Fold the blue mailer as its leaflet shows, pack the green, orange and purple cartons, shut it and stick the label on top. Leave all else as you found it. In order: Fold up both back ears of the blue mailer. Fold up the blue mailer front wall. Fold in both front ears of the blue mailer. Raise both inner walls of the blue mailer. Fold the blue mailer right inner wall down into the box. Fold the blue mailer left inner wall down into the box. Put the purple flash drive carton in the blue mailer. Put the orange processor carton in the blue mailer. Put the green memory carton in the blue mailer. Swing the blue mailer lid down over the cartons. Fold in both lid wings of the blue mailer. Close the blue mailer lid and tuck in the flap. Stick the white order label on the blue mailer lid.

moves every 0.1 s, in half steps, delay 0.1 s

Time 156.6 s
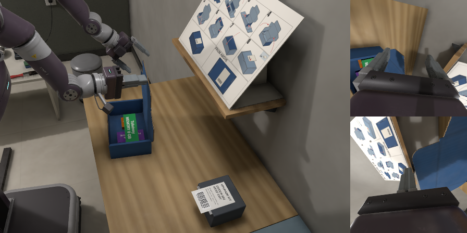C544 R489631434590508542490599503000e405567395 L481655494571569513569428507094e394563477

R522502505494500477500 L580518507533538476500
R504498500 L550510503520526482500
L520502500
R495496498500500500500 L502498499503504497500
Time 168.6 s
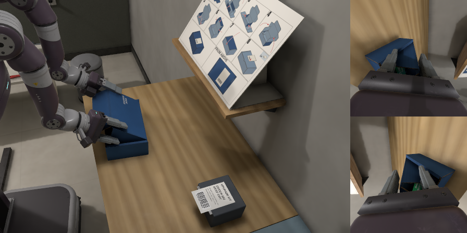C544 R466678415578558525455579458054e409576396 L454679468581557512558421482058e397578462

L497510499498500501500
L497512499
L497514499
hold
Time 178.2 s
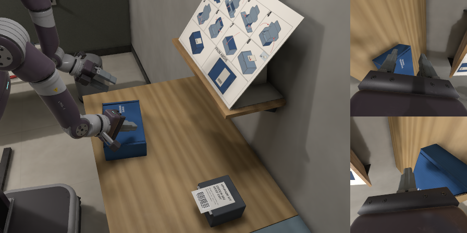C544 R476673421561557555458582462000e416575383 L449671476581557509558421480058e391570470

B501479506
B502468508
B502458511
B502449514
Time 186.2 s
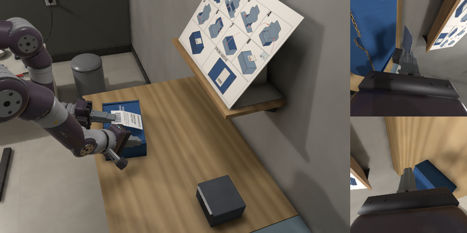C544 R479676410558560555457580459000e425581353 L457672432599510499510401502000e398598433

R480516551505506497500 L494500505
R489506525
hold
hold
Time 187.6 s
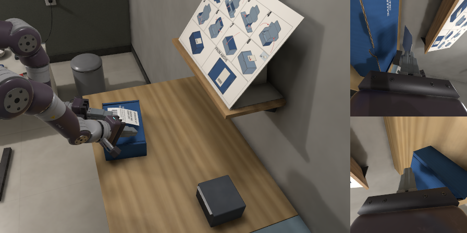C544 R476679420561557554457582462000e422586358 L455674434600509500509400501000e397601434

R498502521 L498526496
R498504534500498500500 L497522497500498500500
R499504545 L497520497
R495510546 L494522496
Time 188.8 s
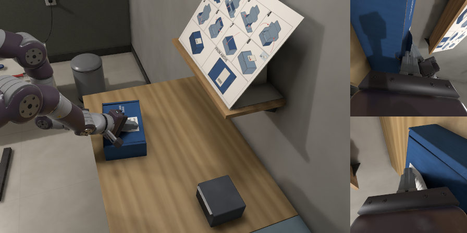C544 R475687435561557555457582462000e421598366 L454684433600509500509400502000e398610435

hold
R500504496
R501506497 L498498496500500500513
hold
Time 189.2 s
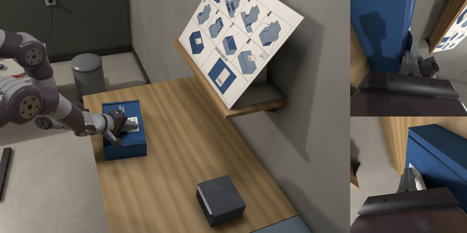C544 R475687435561557555457582462000e421598366 L454684433600509500509400501000e398610435

hold
L499500498
L497500497
L488498497
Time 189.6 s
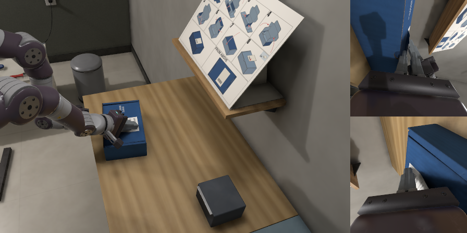C544 R475687435561557555457582462000e421598366 L454683433600509500509400501013e398610435

L475496498
R498506496 L460494499
L453494499
L457494498
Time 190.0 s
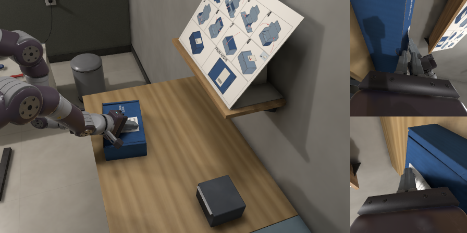C544 R475687435561557555457582462000e421598366 L448683433600509500509400502013e392609438

L466494498
L481496498
hold
hold
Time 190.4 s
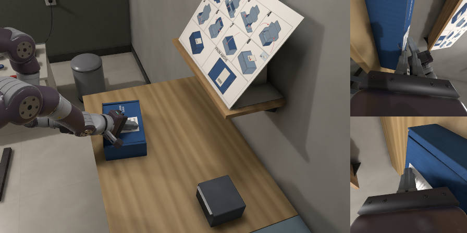C544 R475687435561557555458582462000e421598366 L442682433600509500509400502013e388609440

hold
hold
R493492499 L497492523500496500500
R482480499 L495484551500492500500
R455480503 L496474572500490500500
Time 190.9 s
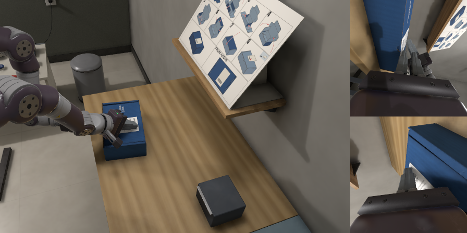C544 R474685435561557555457582462000e420596366 L441681439600509503509400502013e386607442

R434492504 L495468586500490500500
R448506502 L498468591500490500500
R479516498 L502468591500490500540
R497520497 L505468592501492502540
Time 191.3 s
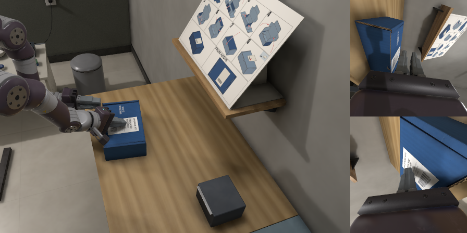C544 R464686436561557555457582462000e414595368 L441674459599509510509400503021e381601447

R498514496 L505466592501494502540
R493492494 L504464591500496500540
R483478492 L507466587499496498533
R463478491 L506472570
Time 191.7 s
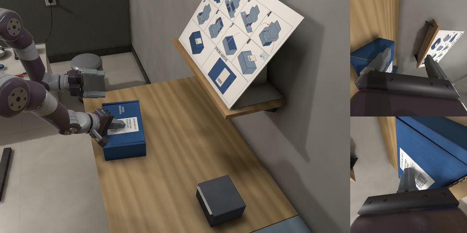C544 R462686435561557555457582462000e413594368 L443667480599509513508400504094e378597451

R446492488 L503480545502498499500
R457506489 L500488520
R480516494
R495518498
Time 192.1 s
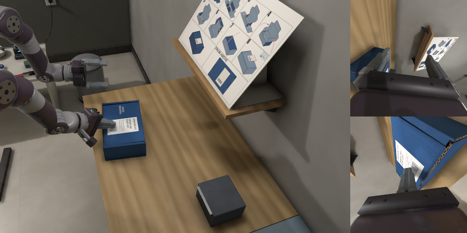C544 R454687434561557555457582462000e409593368 L443664486599508514508400503094e377596452

R499516498
hold
R498508496
hold
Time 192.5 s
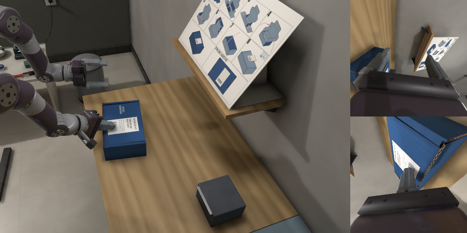C544 R454688434562556555458583463000e409595369 L443664486599508514508400503094e377596452

hold
R498492496
R497472493
R491426480
R482392460
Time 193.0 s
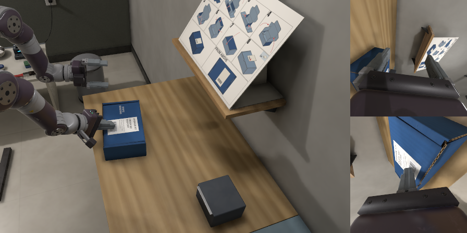C544 R454684433561557555457582462000e408587366 L443665486599509514508400503094e377596452

R472388434
R467404418500502500540
R470432426499502498540 L499498498
R478460446499502498540
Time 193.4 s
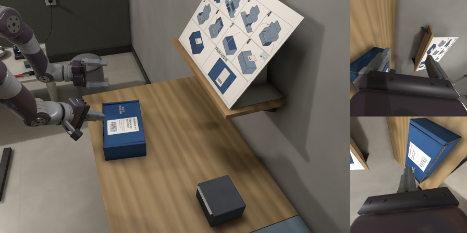C544 R447661419561557555457582463021e403566353 L443664486599508514508400503094e377596452

R488480470498500501540
R497494488498500501540
R500498496500502500519
R499498498
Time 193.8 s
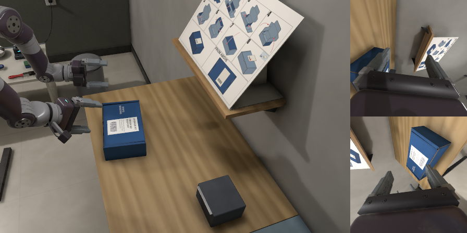C544 R445658414561557555457582462094e401563351 L443665486599508514508400503094e377596452

R499498498500500500500
R498498496
R498498496
hold
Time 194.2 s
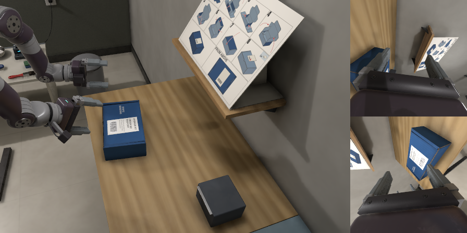C544 R445658414561557554457582462094e401563351 L443665486599508514508400503094e377596452

hold
hold
hold
hold
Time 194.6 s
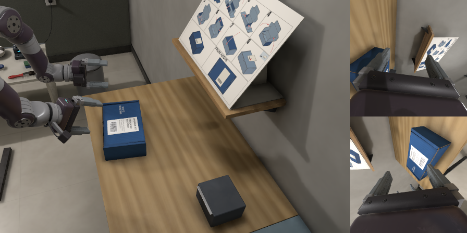C544 R445658414561557554457582462094e401563351 L443665486599508514508400503094e377596452

hold
hold
hold
hold
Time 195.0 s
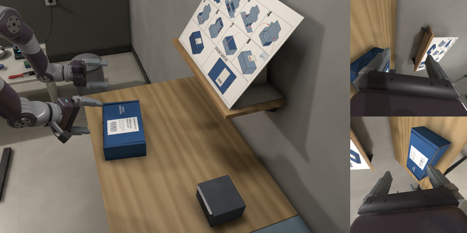C544 R445658414561557554457582462094e401563351 L443665486599508514508400503094e377596452

done
